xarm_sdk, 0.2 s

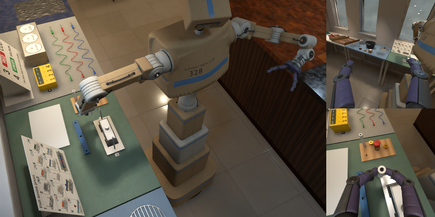R -254 -537 185, -60 28 -74, 43 90 0, 11, tips 0 -12 146, 0 15 146. L 348 301 449, 18 -97 -14, -96 -20 19, 126, tips 0 75 146, 0 -74 147. Base. Camera 864 -828 1528, -50 37 -78, 57 82 3
right.set_servo_cartesian([-254.0, -536.7, 184.9, -180.0, -41.9, 154.8])
right.set_gripper_position(71)
right.move_thumb(0.0, -11.7, 145.6)
right.move_index(0.0, 15.5, 146.2)
left.set_servo_cartesian([347.8, 300.6, 449.0, 125.6, -76.4, -24.7])
left.set_gripper_position(850)
left.move_thumb(0.0, 74.6, 146.0)
left.move_index(0.0, -74.1, 146.5)
base.move(0.0, 0.0, 0.0)

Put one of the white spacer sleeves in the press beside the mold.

right.set_servo_cartesian([-193.4, -528.6, 202.0, -180.9, -41.9, 143.4])
right.set_gripper_position(0)
right.move_thumb(0.0, 4.8, 137.8)
right.move_index(0.0, -9.5, 134.3)
left.set_servo_cartesian([347.9, 300.5, 449.1, 125.8, -76.3, -24.8])
base.move(0.0, -0.1, 0.0)
